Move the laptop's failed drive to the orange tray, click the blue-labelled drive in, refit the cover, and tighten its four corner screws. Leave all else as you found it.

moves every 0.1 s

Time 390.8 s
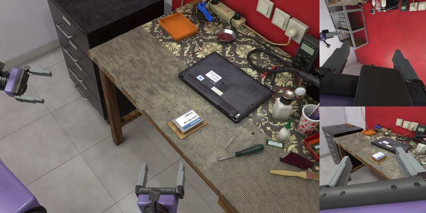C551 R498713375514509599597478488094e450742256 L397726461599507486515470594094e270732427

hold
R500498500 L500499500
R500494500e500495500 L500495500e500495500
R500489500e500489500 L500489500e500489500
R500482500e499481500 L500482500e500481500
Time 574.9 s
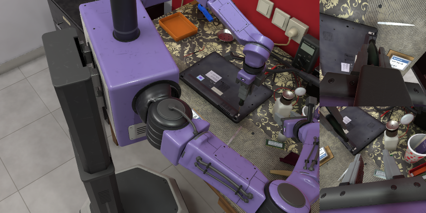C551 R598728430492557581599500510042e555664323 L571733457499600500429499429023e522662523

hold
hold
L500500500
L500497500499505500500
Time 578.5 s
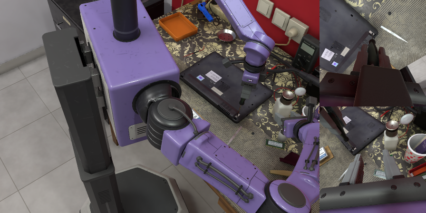C551 R598728430492557581599500510042e555664323 L572733458500600499467499405023e524643517

hold
hold
L500502500
L500504500500496500500
L500505502500475500500
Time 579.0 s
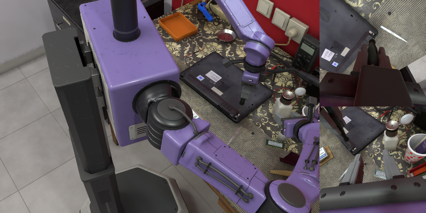C551 R598728430492557581599500510042e555664323 L572733458499600499468499405023e524643517

L500503503500451500500
L500502505500431500500
L499502506500421500500
L498502506500417501500
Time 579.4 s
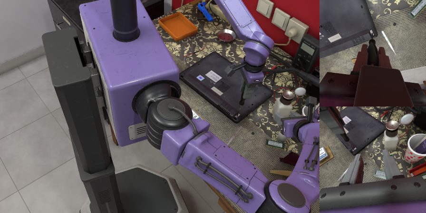C551 R598728430492557581599500510042e555664323 L572733459500600499526499403023e523644519

L497502505500416501500
L496502504500415501500
L495502503500415500500
L494502502500415500500
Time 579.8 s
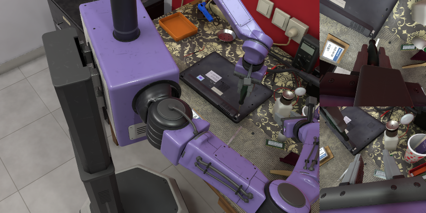C551 R598728430492558581599500510042e555664323 L571733460500600500586500449023e523645521

L494502501500415500500
L495502500499415500500
L495502499499415500500
L495502497499415500500
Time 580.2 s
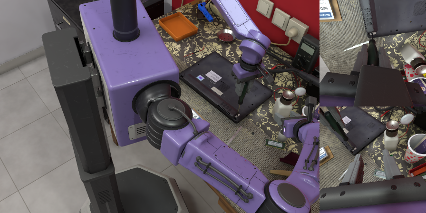C551 R598728430492557581599500510042e555664323 L569733460500600500593500536023e522647523

L496502496500416500500
L497502495500416500500
L498502495500415500500
L499502495500415500500
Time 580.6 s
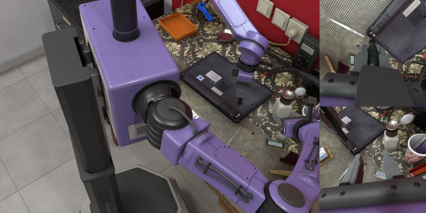C551 R598728430492557581599500510042e555664323 L568733459500600500531500595023e522650523

L500502495500415500500
L502502495499415500500
L503502495500415500500
L504502496500415500500
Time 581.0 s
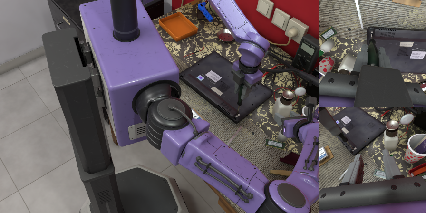C551 R598728430492557581599500510042e555664323 L568733457500600500436500577023e522654523

L505502496500415500500
L506502498500415500500
L506502499500415500500
L506502500500415500500
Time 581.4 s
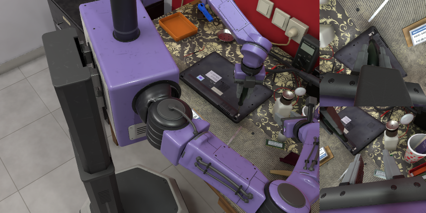C551 R598728430492557581599500510042e555664323 L569733456499600500400499498023e523658523

L506502502500419500500
L504503502500440500500
L503502502499464500500
hold
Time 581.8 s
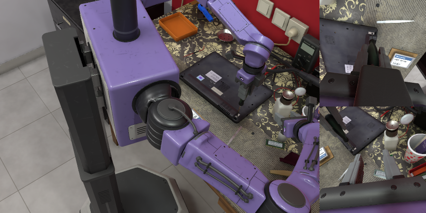C551 R598728430492557581599500510042e555664323 L571733457499600500423499436023e522662523

hold
hold
hold
L500500500
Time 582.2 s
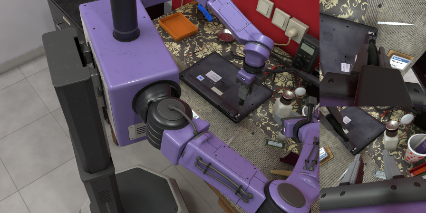C551 R598728430492558581599500510042e555664323 L571733457499600499429499430023e522663524

L500497500500504499500
L499497499500525499500
L497497498500549499500
L495498498500569500500
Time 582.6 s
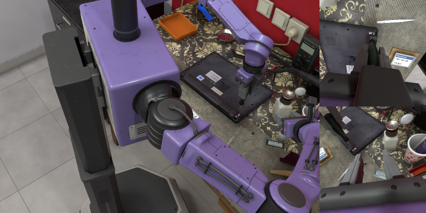C551 R598728430492558581599500510042e555664323 L571733457500600499417499445023e522661524

L494499499500579500500
L494499501500582500500
L494500503500583499500
L495500504500584499500
